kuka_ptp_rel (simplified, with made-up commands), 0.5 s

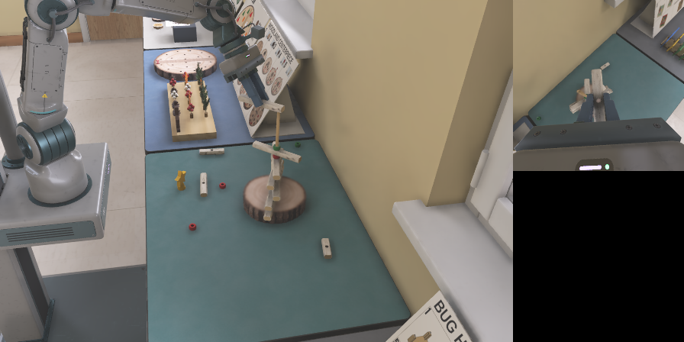R joints 51 15 61 100 -47 57 -111, 590 -79 350, 41 -37 -83, -65 -76 1, 18. Torso joints 410. Camera 384 -1112 910, 15 79 -59, 98 -18 2

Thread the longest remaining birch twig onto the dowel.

PTP_REL {A1 -3.49, A2 1.46, A3 -0.81, A4 -1.14, A5 -1.65, A6 1.83, A7 2.72}
GRIP(10.4)
